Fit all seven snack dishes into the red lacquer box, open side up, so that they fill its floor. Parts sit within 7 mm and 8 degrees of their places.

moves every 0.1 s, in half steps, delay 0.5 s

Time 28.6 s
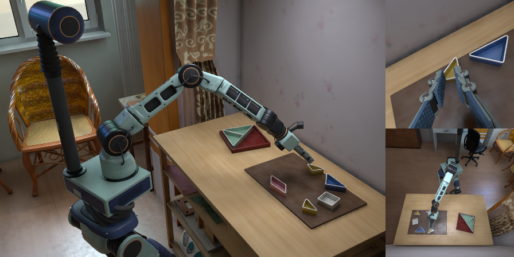C528 R616728602568573513519500402020e494629596

R536530506
R534544508
R518540505
R506532500
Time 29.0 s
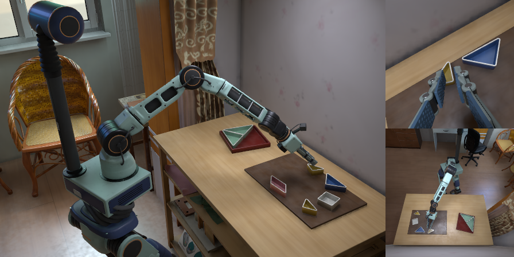C528 R618728599568572512517500401020e496631596

R502524500
hold
R500504500
hold
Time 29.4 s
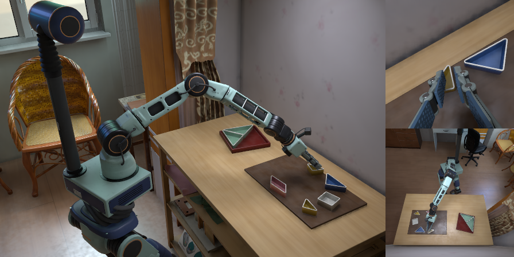C528 R624735600568572512517500401020e499639597

R500500500500500500480
hold
hold
hold
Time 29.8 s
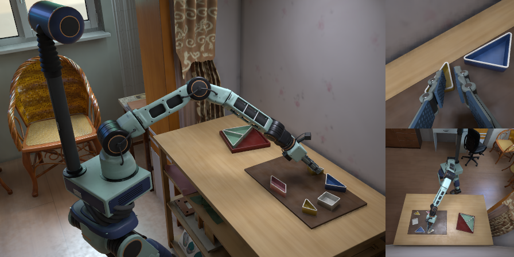C528 R624739600568572512517500401020e501642596

hold
hold
hold
hold
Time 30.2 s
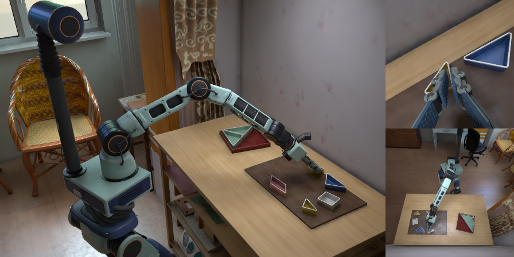C528 R624739600568572512517500401003e501642596

R500470500
R496440504
R473428520500506496500
R449440539500512494500
R434462552501516492500e446428522
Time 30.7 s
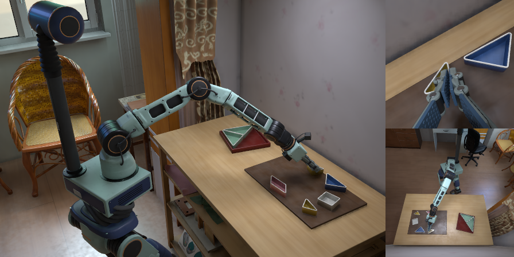C528 R624739600568572512517500401002e501642596

R428486551501516492500e463432483
R422498559501518490500e472442472
R418498563501518492500e466462504
R415498572499520492500
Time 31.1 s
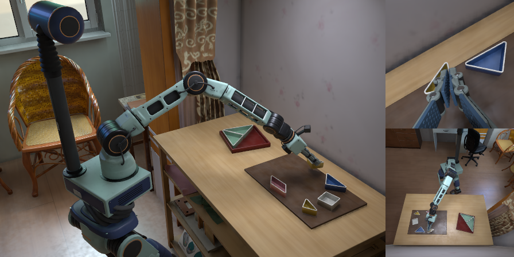C528 R622729601569571511516500401002e497636599

R417502575498520494500
R423502575498522496500
R426502579500522498500
R430502583500520500500
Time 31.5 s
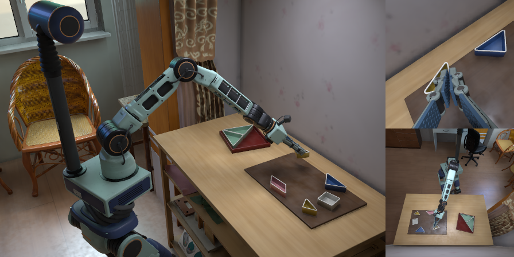C528 R607724613575566502503500400002e488621598

R432502588500520502500
R440502590500522504500
R445504595502522506500
R453504599504520506500
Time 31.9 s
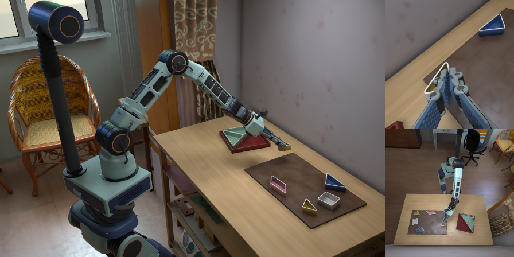C528 R590723629578562491488500401002e479618608

R459502601503520508500
R463506602503520508500
R465510600505518508500
R470520586505516508500
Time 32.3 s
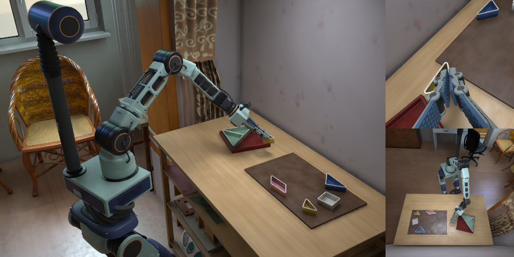C528 R575723647575563479473500404002e474622617

R480530563506512506500
R490528535
R497512516
hold
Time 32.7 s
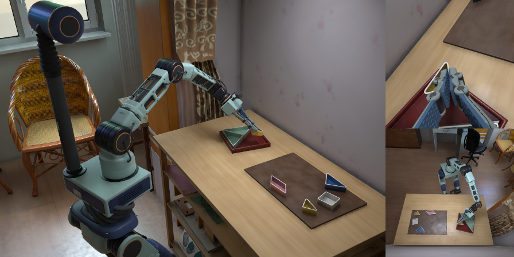C528 R566724669566568469458500409002e474636628

hold
hold
hold
R502506498
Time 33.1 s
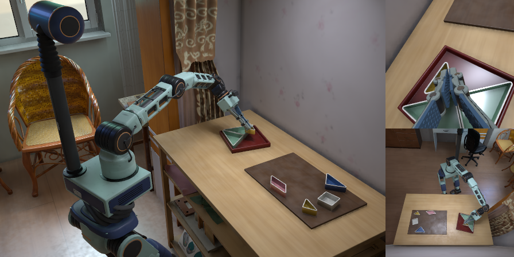C528 R561730683559572465449499414002e474656636

R502514498502500502500
R502522498
R500526498
R500528500
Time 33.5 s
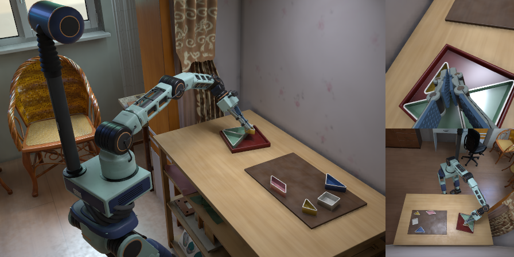C528 R561730683560572465450500413002e474656636

R500528502
R500526502
R500520500
R500510500
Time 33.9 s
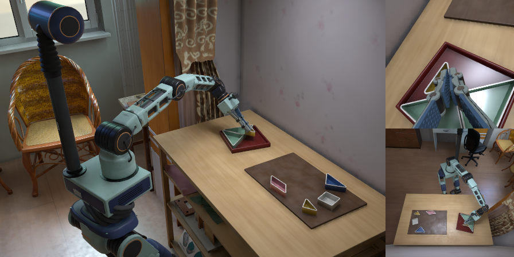C528 R561733683559573466450500414002e474657636

hold
hold
R500502500500500500510
R500502500500500500507
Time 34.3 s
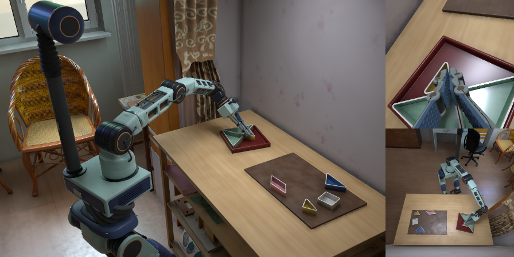C528 R561739683559573466450500413002e475661636

hold
hold
hold
hold
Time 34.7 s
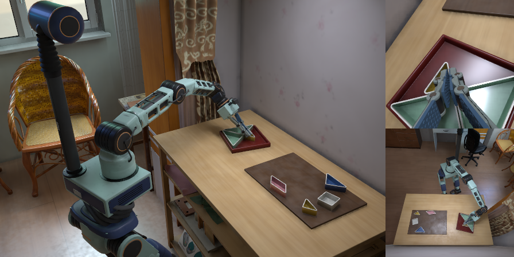C528 R561740683559573466450500413002e475661636

R500468496500498500500
R503438490500496500507
R508432470502488500500
R511446449500480502500
R515456427500476502500e504374434
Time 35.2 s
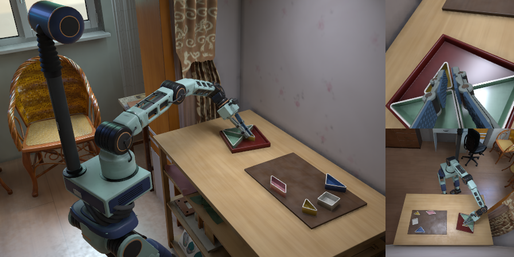C528 R561740683560573466450500413013e475662636

R518470409500470502500e503380422
R521488397500468502500e497396420
R521498391500468502500e495416425
R521504391500468502500e495432429
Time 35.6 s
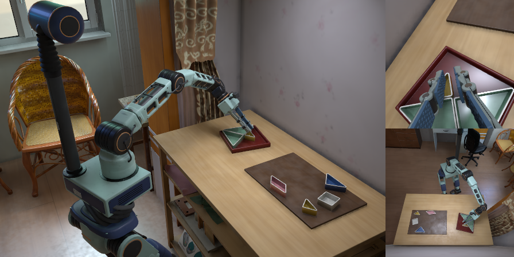C528 R562729679562573470456501410020e474648633

R521506391500468502500
R521504395498468502500
R518502407500472502500
R516504419500476502500e510478447
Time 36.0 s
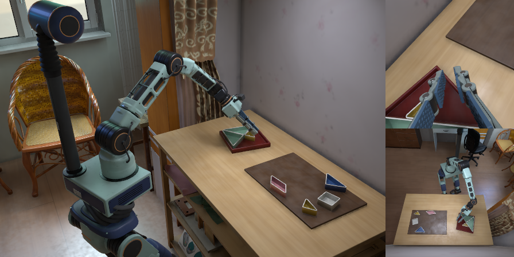C528 R567723659567573485477501403020e474622618

R516506419498476502500e534482414
R520506417500474502500e544486387
R520504417500472502500e545492373
R520502417500472502500
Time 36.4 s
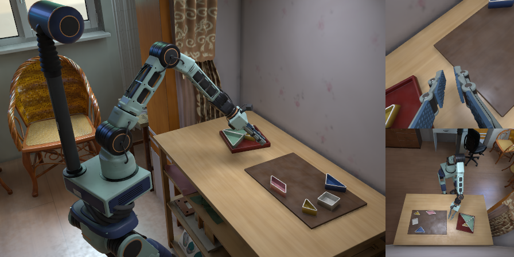C528 R571724636568573501501501400020e472610604

R522500417500472500500
R522502413500472500500
R524502409502470500500
R527502402502468500500
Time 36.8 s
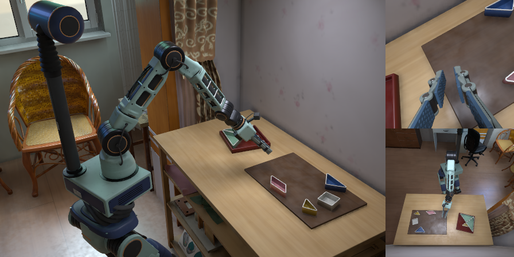C528 R575725618566574513520500402020e478606587

R529502394500466500500
R530502390500466500500
R527504392502466500500e496548414
R527506392502466500500e504544446
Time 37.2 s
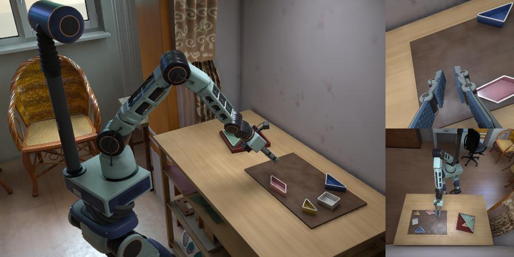C528 R579726600561575526539500408020e484607558

R529504394500466500500e516544469
R529504392500466500500e527548482
R527504396500466500500e538556495
R525504403500470500500e544564501
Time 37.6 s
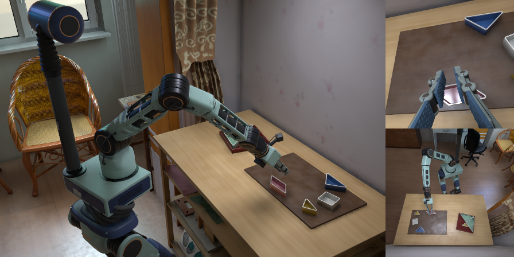C528 R585726577553575540560500420020e484616529

R522504417498474500500e542566505
R516502443498482500500e534554506
R508500474500492500500
R502500496500498500500
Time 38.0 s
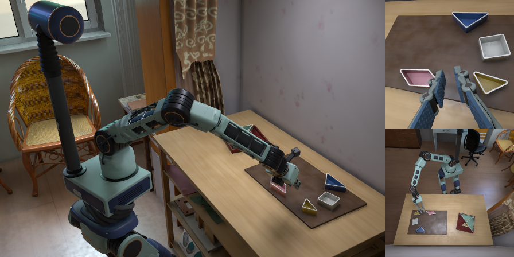C528 R591727553540575552579500438020e487626520

hold
hold
R511514515
R518530529498500498500e520514525
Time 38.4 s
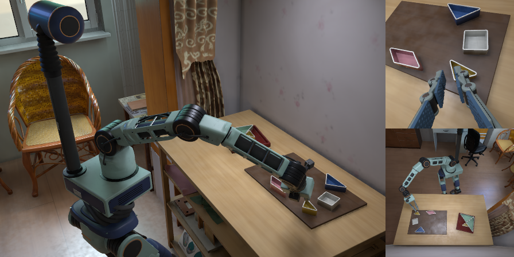C528 R595728537531575558588500453020e496639521

R516542527e524518532
R507540515e520520523
R502534504500500500500
R500526502
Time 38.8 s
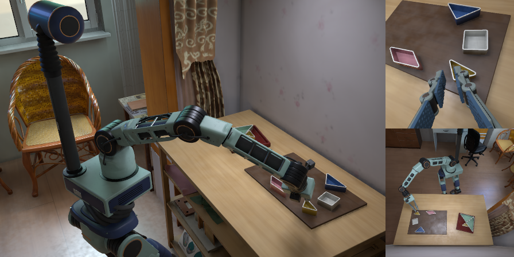C528 R595728538530575558588500453020e496641521

R502512500
hold
hold
R500500500500500500480
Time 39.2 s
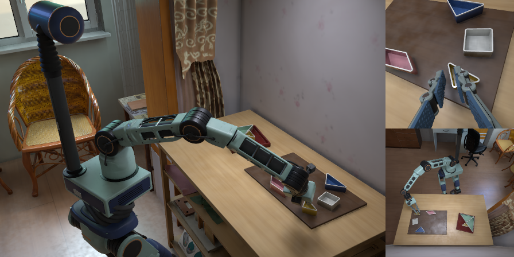C528 R598736542531576558589500454020e501645526

hold
hold
hold
hold
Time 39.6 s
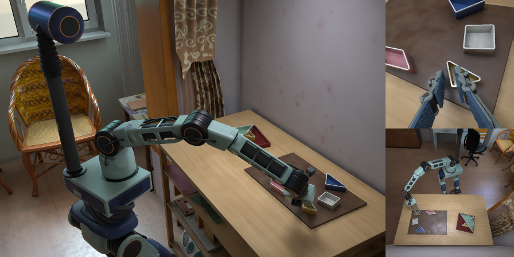C528 R598738543531576558589500454020e501647527

hold
hold
hold
R500472500
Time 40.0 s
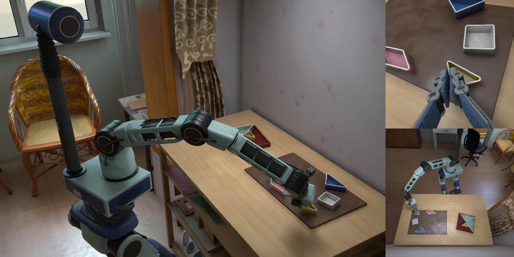C528 R598738543531576558589500454003e501647527

R500444504500502500500
R496430530500510500500
R494440560500518500500
R494458586500526500500
R493480600500532502500
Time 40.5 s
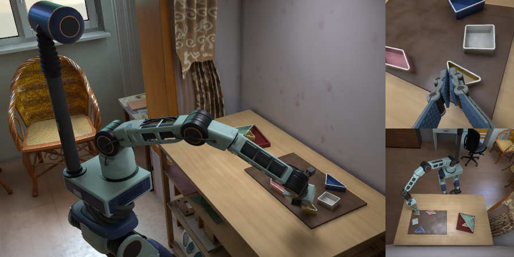C528 R598738543531576558589500454002e501647527

R491494604500534502500
R489498605500536500500e474442552
R485498605498536500500e477450551
R483500601498536500500e480460557
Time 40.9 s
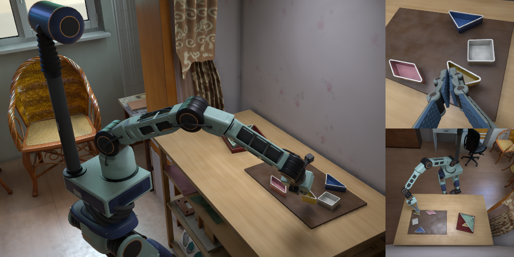C528 R597726549535575556585499447002e497633531

R481500601500534500500
R479500601500534500500
R477498599500536500500
R473500600500536500500
